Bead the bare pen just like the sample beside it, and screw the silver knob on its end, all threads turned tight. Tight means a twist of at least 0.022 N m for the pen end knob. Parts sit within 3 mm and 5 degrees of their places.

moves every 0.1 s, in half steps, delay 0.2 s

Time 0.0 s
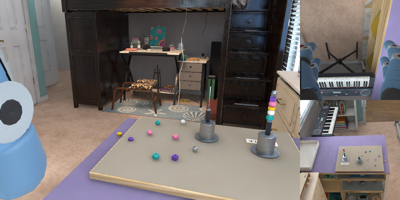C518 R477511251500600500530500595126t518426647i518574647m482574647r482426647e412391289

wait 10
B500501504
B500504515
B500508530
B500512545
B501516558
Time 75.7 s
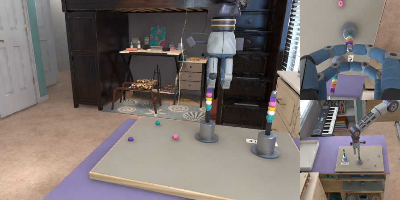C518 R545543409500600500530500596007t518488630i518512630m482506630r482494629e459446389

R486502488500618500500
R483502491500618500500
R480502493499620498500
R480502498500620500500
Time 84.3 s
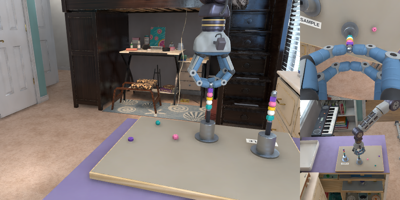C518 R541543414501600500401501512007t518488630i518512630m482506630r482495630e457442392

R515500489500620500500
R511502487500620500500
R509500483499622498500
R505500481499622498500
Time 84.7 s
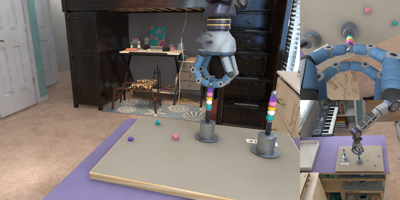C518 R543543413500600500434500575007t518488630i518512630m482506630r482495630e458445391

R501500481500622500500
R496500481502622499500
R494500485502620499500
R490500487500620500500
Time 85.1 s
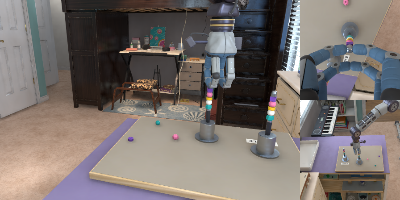C518 R544543409500600500524500597007t518488630i518512630m482506630r482495630e459444389

R488500488500620500500
R485500490500622500500
R482500492500622500500
R482500497500622500500
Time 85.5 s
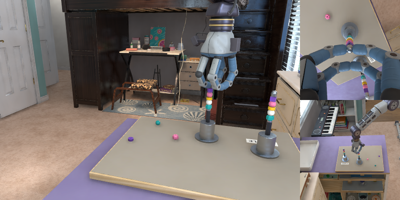C518 R542543406501600500588499547007t518488630i518512630m482506630r482495630e458441388

R482500501500620500500
R482500506500620500500
R484500509500622500500
R486500513500622500500
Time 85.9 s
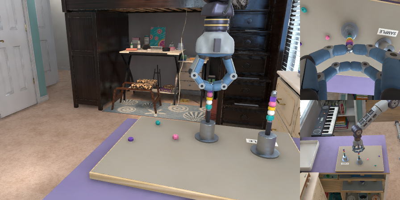C518 R539543405500600500597500475007t518488630i518512630m482506630r482495630e457437388

R490500515500622500500
R493500516499620498500
R496500516499620498500
R498500517500622500500
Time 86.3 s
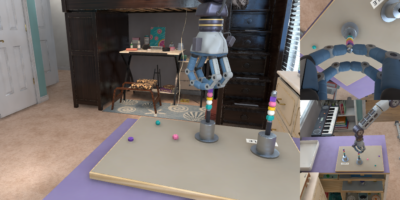C518 R536543408500600500536500407007t518488630i518512630m482506630r482495630e456435389

R504500519502622499500
R507500517500622500500
R509500516500620500500
R512502512500612500500
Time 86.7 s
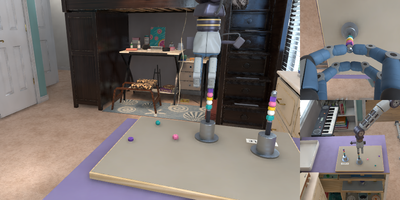C518 R536543412501600500455500411007t518488630i518512630m482506630r482495630e456436391

R509500507499574498500
R504500502500532500500
R500500500
hold
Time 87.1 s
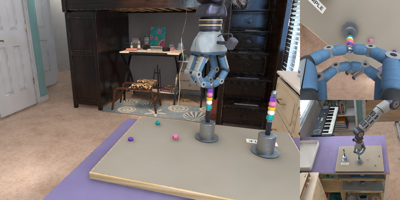C518 R538543414501600500411500454007t518488630i518512630m482506630r482495630e456438392

hold
Rt500504498i500494497m500494497r500506497
Rt500501499i500498499m500498499r500502499
Rt500499500i500501500m500501500r500499500
hold
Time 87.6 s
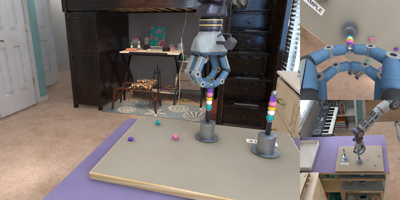C518 R538543414500600500410500456007t518488630i518512630m482506630r482495630e456439392

Rt500499500i500501500m500501500r500499500
Rt500499500i500501500m500501500r500499500
Rt500496500i500503500m500503500r500497500
Rt500494500i500506500m500508500r500492500
Rt500496500i500505500m500508500r500491500
Rt500499500i500502500
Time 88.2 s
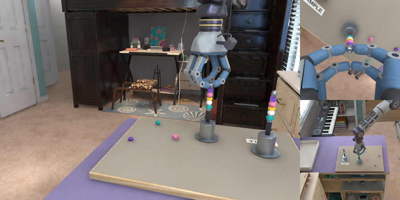C518 R538543414500600500410500456014t518485630i518515631m482509630r482492631e456439392

Rt500501500
Ri500499500
R500500500500490500500t500501500i500499500m500501500
R494500497500448500500
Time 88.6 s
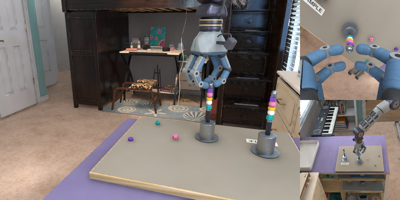C518 R538543414500600500410500456019t518482631i518518631m482516630r482484631e456439392

R489500490500406500500
R487500486500384500500
R493500483500380500500
R495500484500380500500
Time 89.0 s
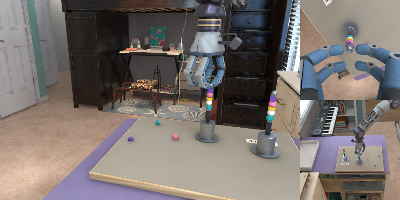C518 R537543412500600500436500423018t518483631i518517631m482517630r482483631e456437392

R499500482500380500500
R502500483500378500500
R506500483500378500500
R511500484500378500500
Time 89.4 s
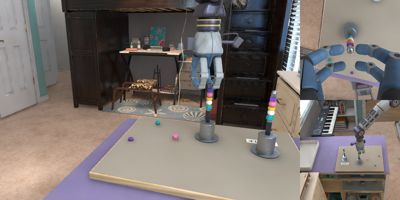C518 R536543409501600500515500401018t518483631i518517631m482517630r482483631e455435390

R512500486498380501500
R515500489498380501500
R516500495500380500500
R518500499500378500500
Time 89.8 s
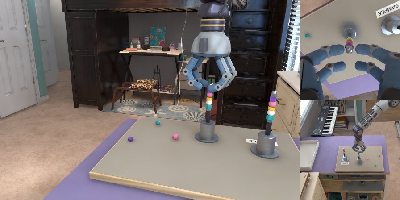C518 R538543406501600500589499455018t518483631i518517631m482517630r482483631e457437388

R519498501500378500500
R518500503498378501500
R516500507498380501500
R514500512500380500500
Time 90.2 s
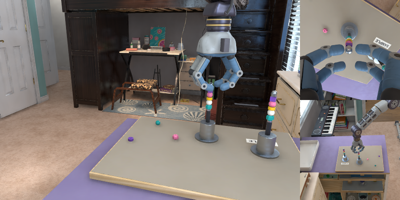C518 R542543406501600500596499527018t518483631i518517631m482517630r482483631e458439388

R511502515501380502500
R507500517500378500500
R504500519500378500500
R501500518500378500500
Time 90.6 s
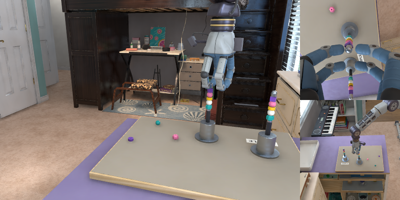C518 R544543408500600500545500590018t518483631i518517631m482517630r482483631e459444389

R498502517498380501500
R494500517500380500500
R490498515500380500500
R486500513500378500500
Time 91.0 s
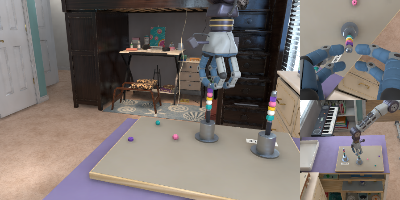C518 R544543412501600500463501593018t518483631i518517631m482517630r482483631e459446391

R484500509500378500500
R483500507500380500500
R486498504500390500500
R489500502498430501500
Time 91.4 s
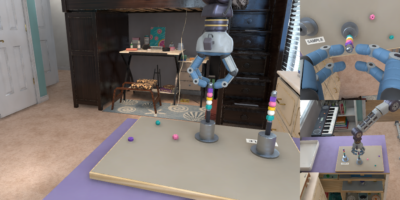C518 R542543414501600500406501533018t518483631i518517631m482517630r482483631e458443392

hold
R497500499500496500500
hold
R500500500
